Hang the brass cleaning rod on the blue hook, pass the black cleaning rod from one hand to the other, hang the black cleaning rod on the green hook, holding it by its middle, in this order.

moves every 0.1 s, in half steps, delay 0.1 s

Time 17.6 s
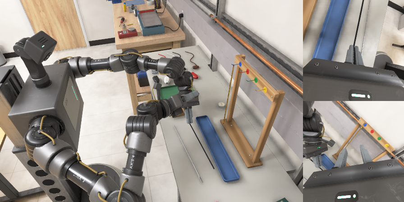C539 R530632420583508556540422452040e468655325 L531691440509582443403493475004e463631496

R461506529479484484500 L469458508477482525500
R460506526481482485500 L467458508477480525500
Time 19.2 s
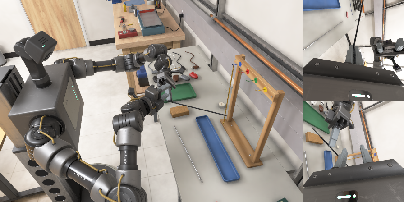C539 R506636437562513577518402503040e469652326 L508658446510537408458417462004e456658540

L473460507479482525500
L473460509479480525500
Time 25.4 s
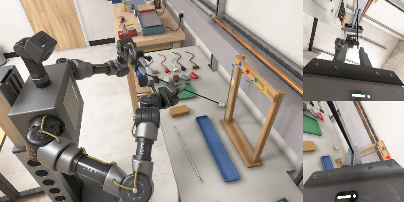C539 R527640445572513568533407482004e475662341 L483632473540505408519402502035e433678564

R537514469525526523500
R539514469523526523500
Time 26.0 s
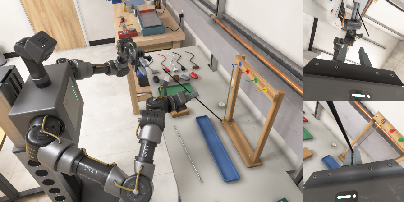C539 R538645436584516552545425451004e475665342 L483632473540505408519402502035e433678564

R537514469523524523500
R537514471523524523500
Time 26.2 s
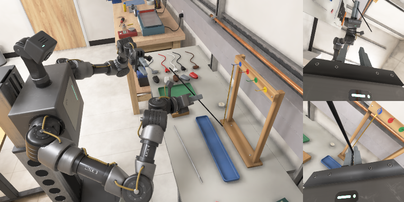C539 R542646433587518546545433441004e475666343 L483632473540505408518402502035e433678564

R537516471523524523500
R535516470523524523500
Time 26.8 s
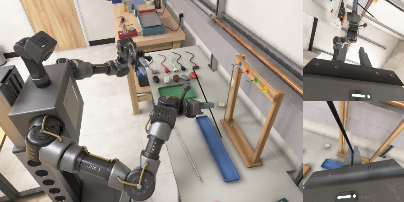C539 R552651425590529532542459419004e477666349 L483632473540505408518402502035e433678564

R535516470523524523500
R533516470523524521500
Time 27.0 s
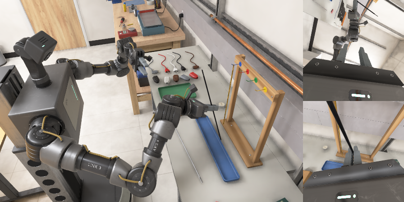C539 R556652422590534526537469413004e478665353 L483632473540505408519402502035e433678564

R533518470523524521500
R536516474521522520500
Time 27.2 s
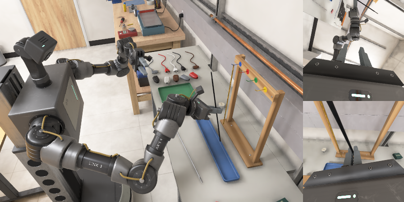C539 R560654418589540521530481407004e479664355 L483632473540505408519402502035e433678564

R539514477520520520500
R545510485515516514500
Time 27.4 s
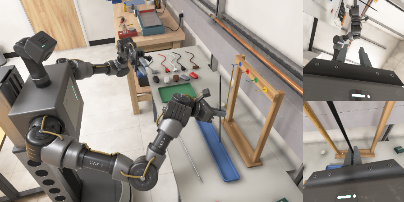C539 R564656415588545517524491403004e480663357 L483632473540505408518402502035e433678564

R551506495508510508500
R553502502503504503500
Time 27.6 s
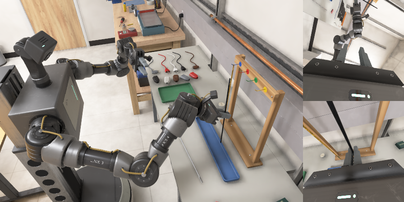C539 R568657414586549515518498402004e481661360 L483632473540505408519402502035e433678564

R548498505502502501500
R534498505
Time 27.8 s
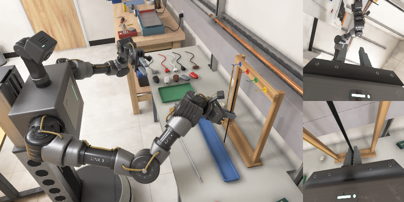C539 R574658414585550514516500401004e482659361 L483632473540505408519402502035e433678564

hold
hold
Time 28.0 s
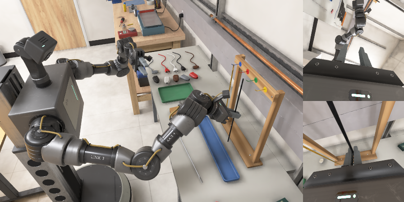C539 R577658414585551514516500401004e482657362 L483632473540505408519402502035e433678564

hold
hold
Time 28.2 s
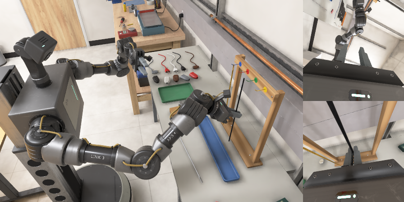C539 R578658414585550514516500401004e482656362 L483632473540505408519402502035e433678564

hold
R500500500
hold
L500502500
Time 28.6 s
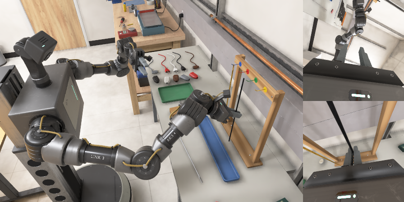C539 R578658414585550514516500401004e482657362 L483632473540505408519402502035e433678564

hold
hold
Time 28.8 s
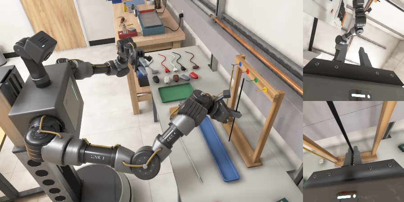C539 R578658414585550514516500401004e482657362 L483632473540505408519402502035e433678564

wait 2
R504500499
R508500500
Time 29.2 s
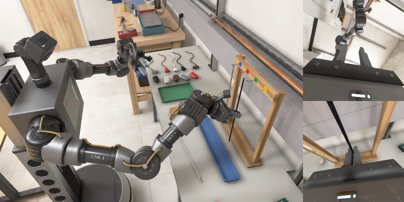C539 R578658414585550514516500401004e482657362 L483632473540505408519402502035e433679564

R512502501
R512500503
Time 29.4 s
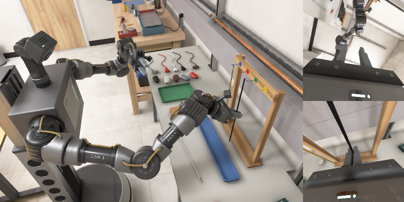C539 R579658414585550514516500401004e482656362 L483632473540505408519402502035e433679564

R510500503
R510500503
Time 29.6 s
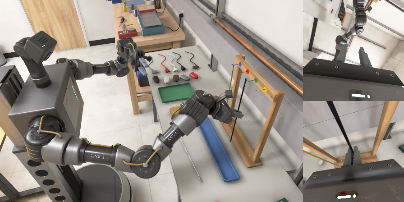C539 R580658414585550514516500401004e483656363 L483632473540505408519402502035e433679564

R510504501
R510506501
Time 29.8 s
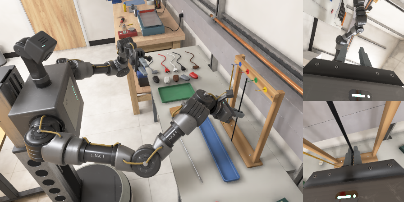C539 R581658415585550514516500401004e483655363 L483632473540505408519402502035e433679564

R508506502
R508506502
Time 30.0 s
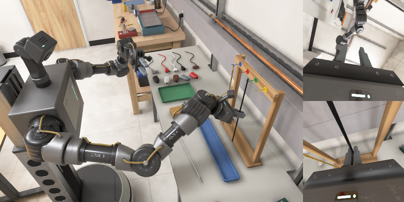C539 R583659415585550514516500401004e483655364 L483632473540505408519402502035e433679564

R506508502
R504508501
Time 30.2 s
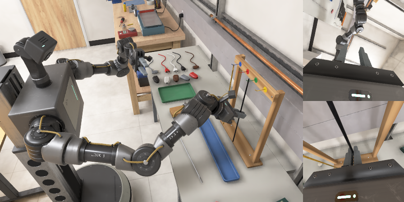C539 R583659415585550514516500401004e483655364 L483632473540505408519402502035e433679564

R502510501
R502510501
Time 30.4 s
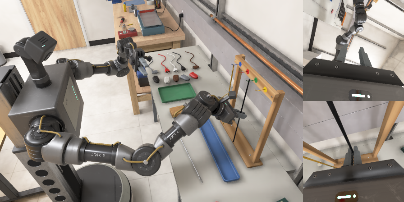C539 R584660415585550514516500401004e483655364 L483632473540505408519402502035e433679564

R500512500
R500510500
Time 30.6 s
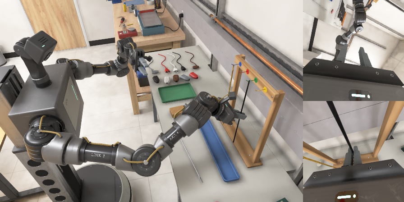C539 R584661415585550514516500401004e483655364 L483632473540505408519402502035e433679564

R500500500
hold
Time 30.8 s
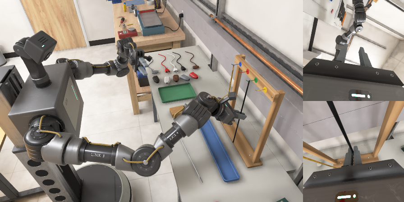C539 R584661415585550514516500401004e483656364 L483632473540505408518402502035e433678564

hold
hold
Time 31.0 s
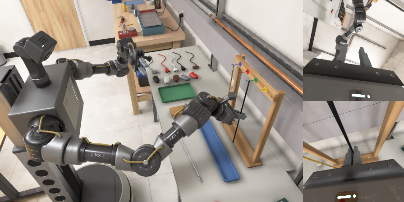C539 R584661415585550514516500401004e483655364 L483632473540505408519402502035e433679564

hold
hold
